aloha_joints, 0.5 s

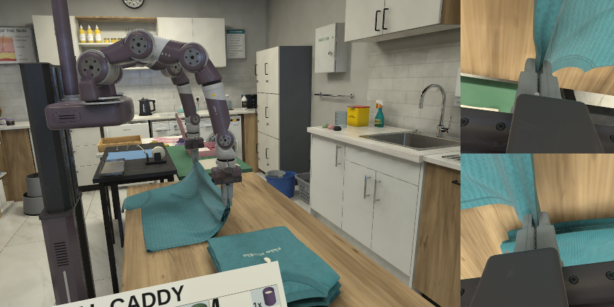R joints 17 68 25 76 0 12 -108, 437 -300 934, -1 0 -100, 100 1 -1, 6. L joints 19 64 32 70 0 13 -109, 435 319 934, 0 0 -100, -100 0 0, 6. Torso joints 974. Base. Camera 169 -1315 1346, 26 94 -22, 96 -28 -4
[0.335, 1.123, 0.566, 1.219, -0.006, 0.229, -1.895, 0.07, 0.289, 1.181, 0.432, 1.325, 0.003, 0.213, -1.878, 0.06, 0.974, 0.000, 0.000, 0.000]

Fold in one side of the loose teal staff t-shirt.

[0.312, 1.272, 0.484, 1.062, -0.004, 0.313, -1.873, 0.07, 0.268, 1.326, 0.359, 1.159, 0.002, 0.302, -1.857, 0.08, 0.974, 0.000, 0.000, 0.000]
